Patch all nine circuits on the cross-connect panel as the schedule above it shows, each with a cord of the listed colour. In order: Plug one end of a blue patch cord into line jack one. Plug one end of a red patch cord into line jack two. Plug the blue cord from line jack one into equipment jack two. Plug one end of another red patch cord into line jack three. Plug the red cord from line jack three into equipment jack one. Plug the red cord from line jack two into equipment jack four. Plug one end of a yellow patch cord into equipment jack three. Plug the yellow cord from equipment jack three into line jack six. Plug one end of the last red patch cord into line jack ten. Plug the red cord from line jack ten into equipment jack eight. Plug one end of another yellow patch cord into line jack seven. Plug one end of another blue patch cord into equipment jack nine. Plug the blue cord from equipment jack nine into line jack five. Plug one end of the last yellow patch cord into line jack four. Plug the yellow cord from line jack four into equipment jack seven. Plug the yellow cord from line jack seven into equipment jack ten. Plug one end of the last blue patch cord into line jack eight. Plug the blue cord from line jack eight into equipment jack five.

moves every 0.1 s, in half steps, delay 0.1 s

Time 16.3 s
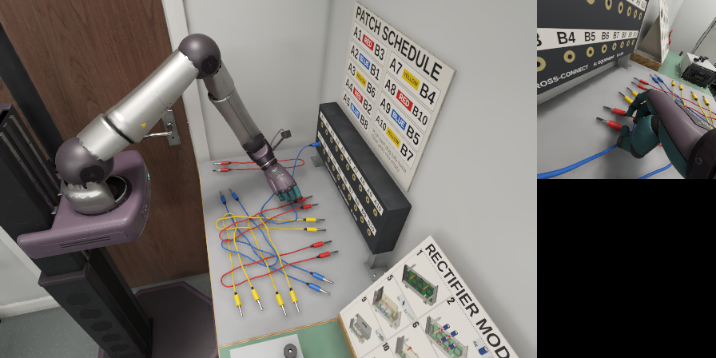C544 R526702441541591504539486409009t517530607i518564608m506544574r490540566l479539560e464580438

R508534500
R506528500
R502524498
R502516498
R500510496
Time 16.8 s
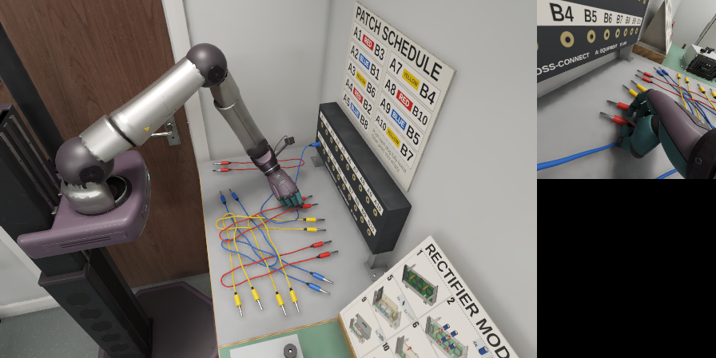C544 R527708442540591506538489408009t518530607i518564608m506544574r490540566l479539560e467586438

Ri500499500
hold
R498502498
hold
hold
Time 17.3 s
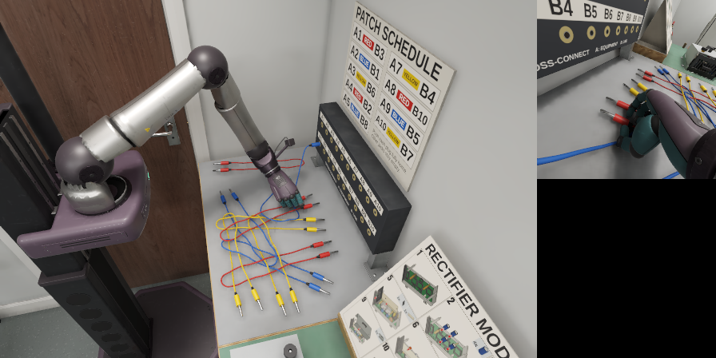C544 R528710442540591506538489408009t518530607i518563608m506544574r490540566l479539560e467587438

Rt499505500i500495500
hold
Ri500495500
Ri501495500
Rt499503499i500500499
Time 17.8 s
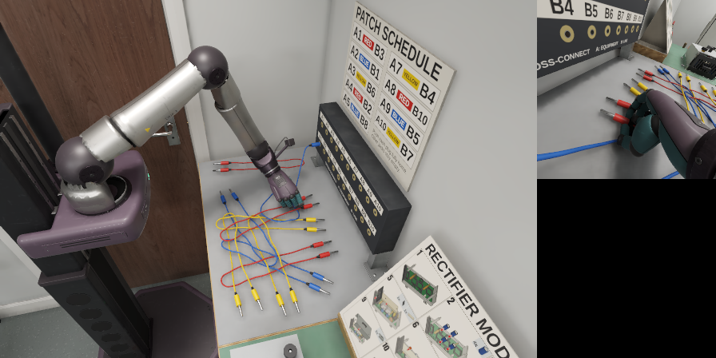C544 R528710442540591506538489408004t518533607i518559608m506544574r490540566l479539560e467587438

Rt500505497i501494497m500500499r500500499l500500499
Rt501512493i502488493m500500497r500500497l500500497
Rt502516490i504483490l501500497
R494488496t501516491m500500497r500500497
R484468495m500500497r500500497l501501497
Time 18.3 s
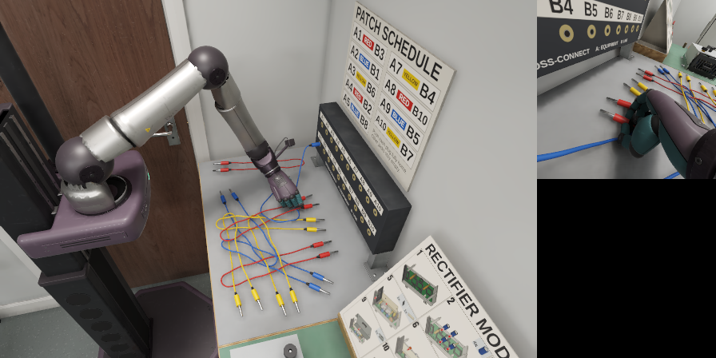C544 R528710442540591506538490408001t519534606i518557608m506544571r490540564l479539557e467587438

R472440494t501517491m500500497
R460412494t501517490i504483489m500500497r500500497l500500498e461420486
R458398496m500500497r500500497l500500498e453408479
R464394498502502502500e452410471
R477402511506504502500m500500497r500501497l500501498
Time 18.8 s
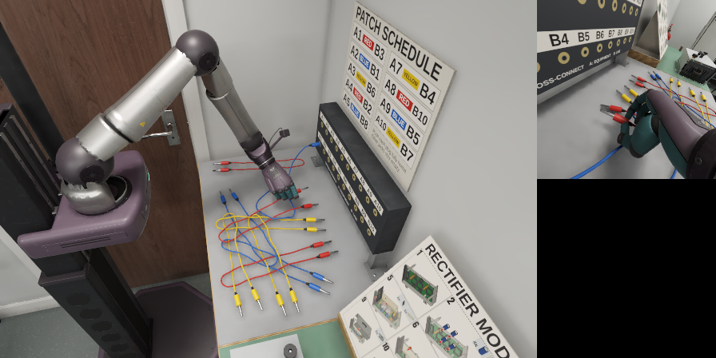C544 R522698441540591506538489408001t519535607i518557608m507544567r490540560l479539554e462575436

R494414530510506505500
R513424557516512509500
R531432582521516511500m500501498r500501499l500501499
R542442597525518514500
R546454597525518512500
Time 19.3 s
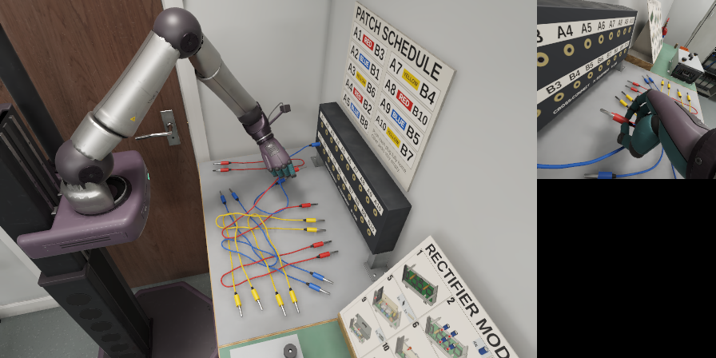C544 R522680449537592511532498405001t519535607i518557608m507544564r490541557l478541552e456564429

R543474583523514509500r499501499l500501499
R540496562518512507500
R538518542512508505500
R533536524
R525536512
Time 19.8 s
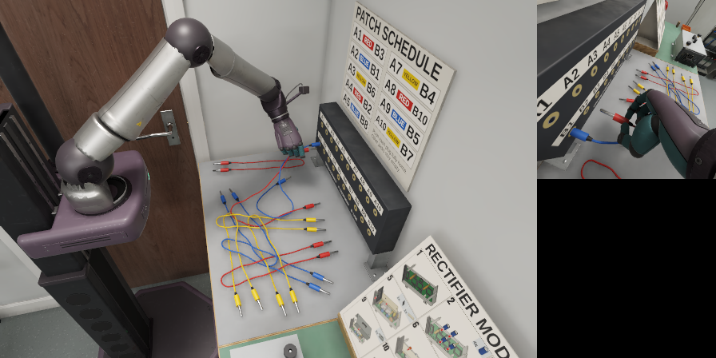C544 R530676467532593520522514403002t519535607i518557608m507545562r490542556l478542551e462570429

R514524503502500498500
hold
R498502498
hold
hold
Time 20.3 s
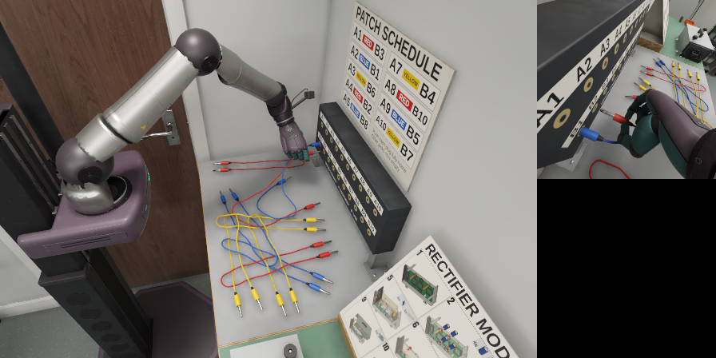C544 R534681468532592522521515403002t519535607i518557608m507545562r490542556l478542551e464575431

hold
hold
R504494496500496508500
R512492497499494514500
R516492497499494514500
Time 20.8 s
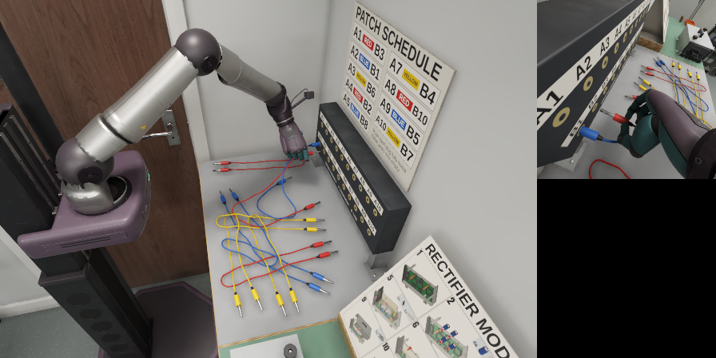C544 R534681469531592522522515404002t519535607i518557608m507545562r490542556l478542551e465575431

R516496499
R514498501
R514498501
R518498503
R522496503
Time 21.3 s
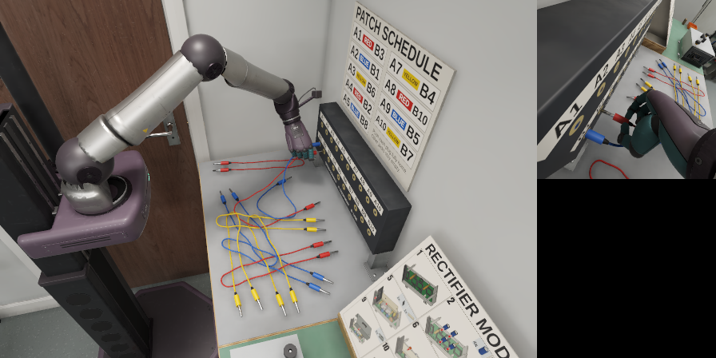C544 R537680469525594522523516404002t519535607i518557608m507545562r490542556l478542551e467577429

R516498501
hold
hold
hold
hold
